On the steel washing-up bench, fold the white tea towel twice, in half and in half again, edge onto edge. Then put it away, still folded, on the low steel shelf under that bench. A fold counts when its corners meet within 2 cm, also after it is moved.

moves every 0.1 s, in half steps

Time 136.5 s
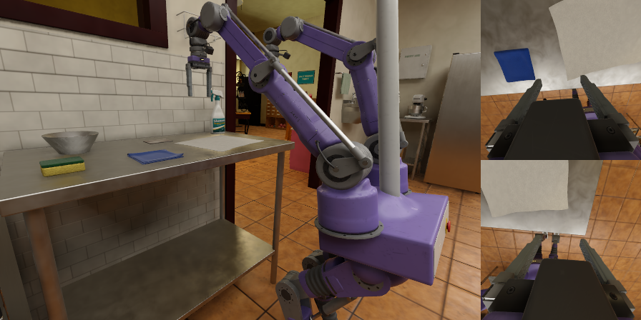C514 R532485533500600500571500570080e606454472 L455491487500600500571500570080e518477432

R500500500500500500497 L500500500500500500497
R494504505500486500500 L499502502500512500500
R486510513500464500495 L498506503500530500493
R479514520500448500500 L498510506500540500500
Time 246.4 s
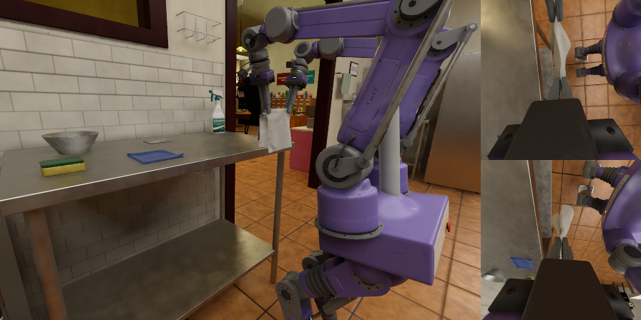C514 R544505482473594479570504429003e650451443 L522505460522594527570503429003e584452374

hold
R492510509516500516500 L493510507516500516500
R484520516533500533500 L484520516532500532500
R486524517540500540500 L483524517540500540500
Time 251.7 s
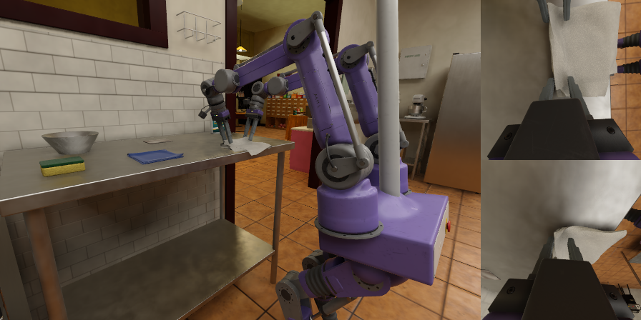C514 R506539521475594476570500429028e602456475 L483539499525594524571499430028e540456414

R515452513 L490454483499476484500
R519454515 L492462480499466477500
R519466515497500501500 L499476473496460471500
R518478513496500502500 L508488467496456468503
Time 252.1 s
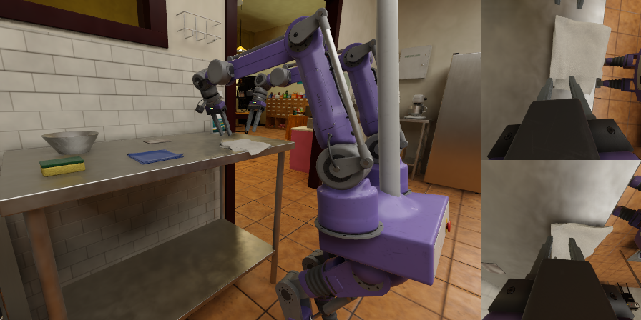C514 R509530524475594475570500429032e604455474 L482531494534589529584485448033e540455412

R519484508498500503500 L517494465496454468500
R518488505497500505503 L523494463496454468500
R518490505495500504500 L526494462496452468500
R518492505495500504500 L527496465496452468500
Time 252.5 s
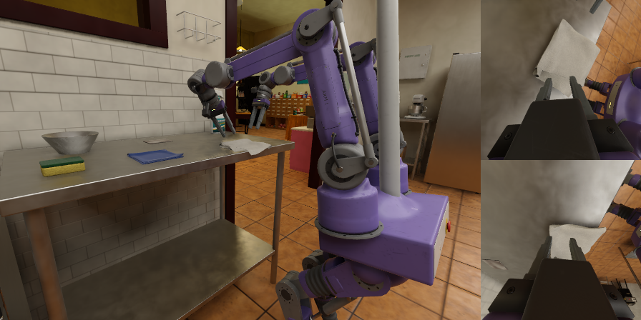C514 R513527526472592473570500429035e606454473 L485530487542582539591465477036e545453407

R518492505497500505500 L528498466496454468500
R520492506497500505500 L529498469496454468503
R520492506495500504500 L531498473496454468500
R519494508495500504503 L531502473497454466500
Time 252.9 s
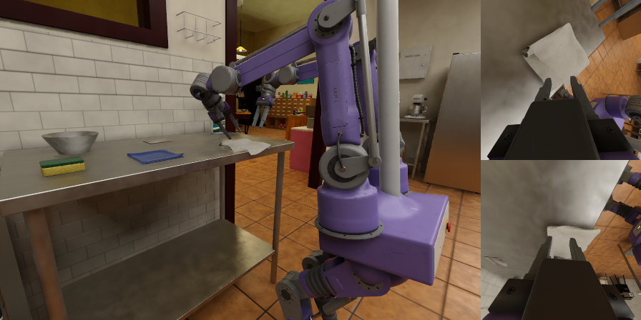C514 R518525527469590470570500429035e609453472 L493529480544572554579441514039e553450401

R519494508498500503500 L531508473497452466500
R521494508498500503504 L533512474496452468500
R523492506495500504500 L534518475496454468500
R521494508495500504500 L533524477496454468500
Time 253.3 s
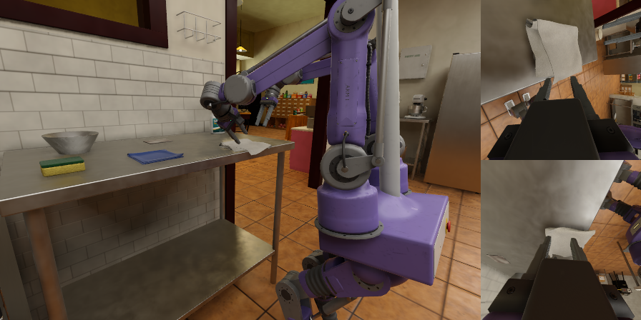C514 R522524529466588467570500429039e610453471 L500532474538563568552425540039e562449397

R519496508 L530536484496458471500
R518496505498500503500 L527548492497464476500
R514496505 L522550500497476483500
R508498503 L517546504498486489500
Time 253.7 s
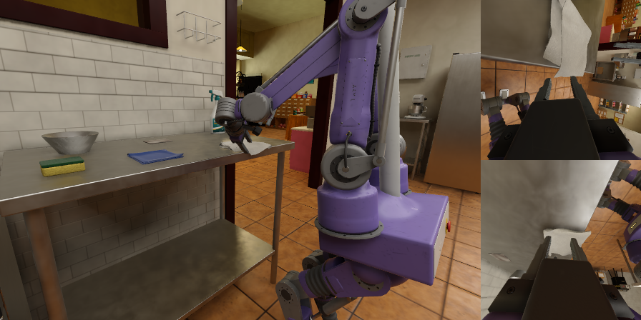C514 R526523530464587466570500429039e612452471 L506540472531558575526419552039e566448396

R503500502 L508532506499492494500
R502500501 L505516503499496497500
L502506501
R500500500499500502500 L500502500
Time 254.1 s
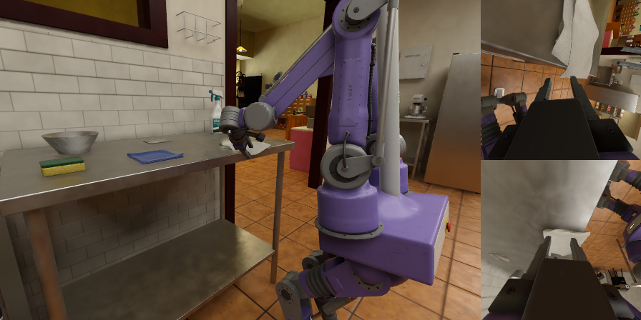C514 R527523531464587466570500429039e612452470 L507546473529557577520418554039e563449396

R500500500
hold
L502500501
L507502515
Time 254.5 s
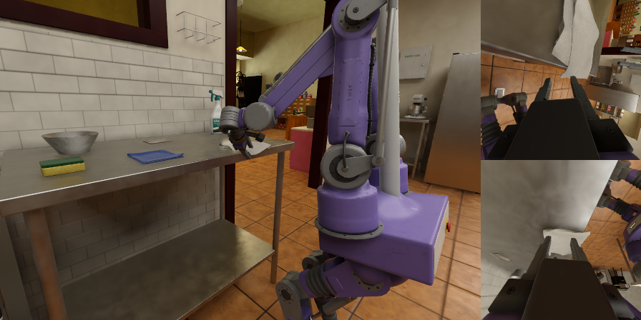C514 R527523531464586465570500429039e612452470 L507546473529557577520418554039e563449396

L511504530500500500491
L512504532
L512504528500500500474
L507502517
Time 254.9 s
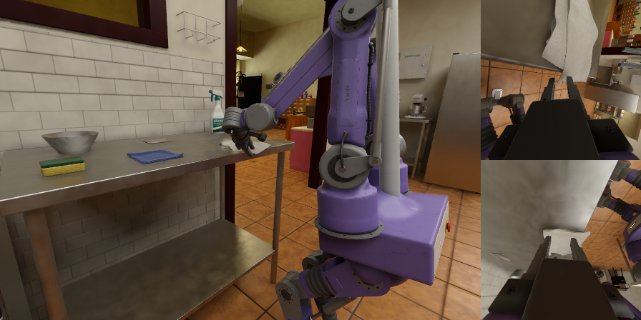C514 R527523531464586465570500429039e612452470 L510547479529557577520418554016e562449396

L503498507500500500484
hold
L500496500
L500494500
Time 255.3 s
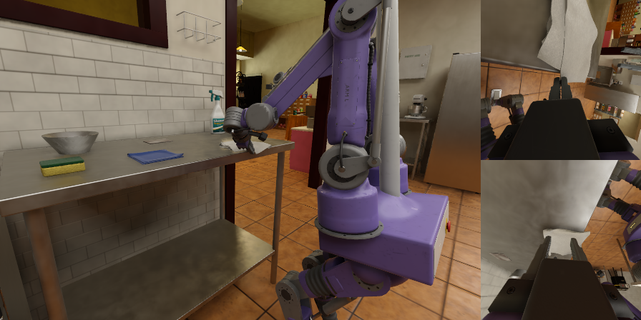C514 R527523531464586465570500429039e612452470 L510546480529557577520418554002e562449396

L500492500
R502498501 L497476501499502504500
R503494502 L493458503499506509500
R505492503 L491446503498510513500
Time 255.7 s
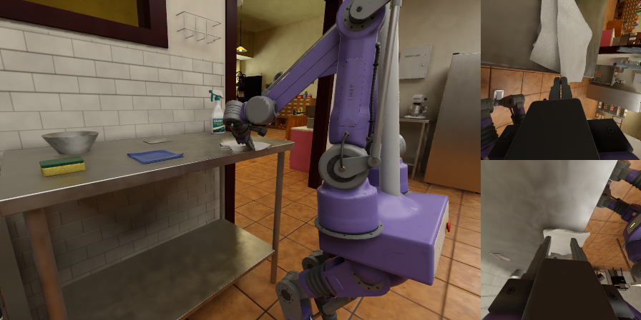C514 R527522531464586465570500429039e612452470 L510541480529559575524419554002e567448394

R505492503 L488442504499512519500
R507488505499500502500 L482432509497518529500
R509482504499500504500 L475420515495524538500
R510480507500498507500 L471418517494528544500
